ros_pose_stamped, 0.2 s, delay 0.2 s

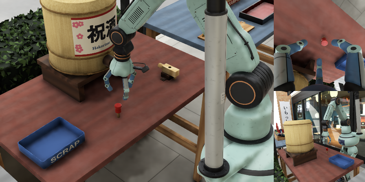R 435 145 126, 4 1 -100, -14 99 0, 75, tips 0 -45 146, 39 23 146, -39 23 146. Base. Camera -586 887 1048, 63 -50 -59, -63 -78 0
pose: {position: {x: 0.4354, y: 0.1449, z: 0.1261}, orientation: {x: -0.072, y: 0.997, z: 0.004, w: 0.022}}
gripper: {position: 0.0746}
thumb: {thumb_x: 0.0000, thumb_y: -0.0451, thumb_z: 0.1460}
index: {index_x: 0.0393, index_y: 0.0228, index_z: 0.1460}
middle: {middle_x: -0.0394, middle_y: 0.0226, middle_z: 0.1464}
base: {forward: 0.0000, left: 0.0000, turn_left: 0.000}

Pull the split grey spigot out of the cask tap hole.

pose: {position: {x: 0.4570, y: 0.0921, z: 0.1698}, orientation: {x: -0.072, y: 0.994, z: 0.008, w: 0.083}}
gripper: {position: 0.0755}
thumb: {thumb_x: 0.0000, thumb_y: -0.0458, thumb_z: 0.1459}
index: {index_x: 0.0403, index_y: 0.0234, index_z: 0.1457}
middle: {middle_x: -0.0402, middle_y: 0.0234, middle_z: 0.1460}
base: {forward: -0.0001, left: -0.0002, turn_left: 0.000}
